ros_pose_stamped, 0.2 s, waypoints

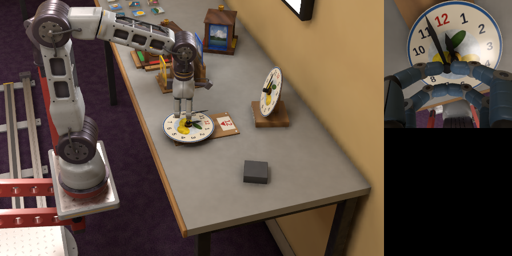R 644 -81 61, 0 0 -100, -34 -94 0, 8, tips 18 -13 130, 18 11 130, -18 4 130, -18 -7 130. Camera 249 -1426 1132, 23 74 -63, 96 -29 1
pose: {position: {x: 0.6441, y: -0.0808, z: 0.0610}, orientation: {x: -0.985, y: 0.170, z: 0.002, w: 0.001}}
gripper: {position: 0.0077}
thumb: {thumb_x: 0.0184, thumb_y: -0.0126, thumb_z: 0.1302}
index: {index_x: 0.0184, index_y: 0.0111, index_z: 0.1302}
middle: {middle_x: -0.0184, middle_y: 0.0043, middle_z: 0.1303}
ring: {ring_x: -0.0184, ring_y: -0.0071, ring_z: 0.1302}

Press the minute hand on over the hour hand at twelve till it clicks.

pose: {position: {x: 0.6430, y: -0.0857, z: 0.0590}, orientation: {x: -0.985, y: 0.175, z: -0.001, w: -0.002}}
gripper: {position: 0.0000}
thumb: {thumb_x: 0.0184, thumb_y: -0.0043, thumb_z: 0.1251}
index: {index_x: 0.0184, index_y: -0.0024, index_z: 0.1222}
middle: {middle_x: -0.0184, middle_y: -0.0092, middle_z: 0.1213}
ring: {ring_x: -0.0184, ring_y: 0.0064, ring_z: 0.1218}
